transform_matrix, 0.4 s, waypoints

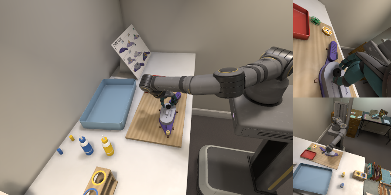R 473 33 69, 1 -1 -100, -80 -61 0, 33, tips 13 16 105, 18 62 105, 4 62 105. Base. Camera 372 649 662, 25 -72 -65, -96 -25 -9
matrix: 0.606 -0.795 0.009 0.473 -0.795 -0.606 -0.009 0.033 0.013 -0.002 -1.000 0.069; gripper: 0.033; thumb: 0.013 0.016 0.105; index: 0.018 0.062 0.105; middle: 0.004 0.062 0.105
base: 0.000 0.000 0.000

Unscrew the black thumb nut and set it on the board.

matrix: -0.377 -0.926 0.002 0.471 -0.926 0.377 -0.006 0.031 0.005 -0.004 -1.000 0.069
